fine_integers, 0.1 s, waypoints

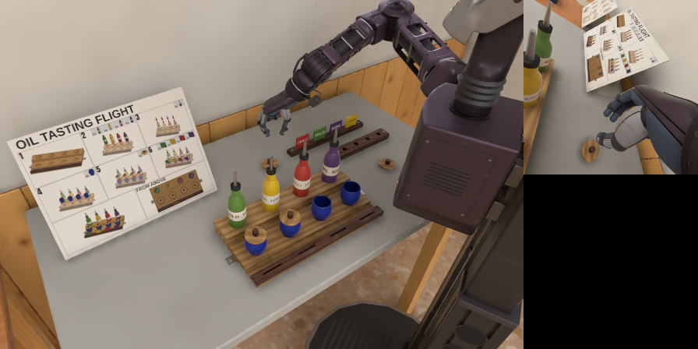R 472 -73 171, 0 1 -100, 86 50 0, 25, tips 12 20 104, 20 58 105, 5 58 105, -8 34 55, -18 33 50. Base. Camera 62 672 766, 39 -64 -66, -86 -52 0
47174,-7260,17055,-15630,-27169,-150,2512,1240,2037,10447,2006,5778,10499,493,5839,10511,-841,3380,5533,-1765,3256,4984,0,0,0

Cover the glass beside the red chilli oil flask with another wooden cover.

49308,-9863,12549,-16101,-26931,-61,2508,1234,2016,10451,2003,5782,10497,495,5835,10514,-850,3390,5490,-1815,3260,4915,0,3,0
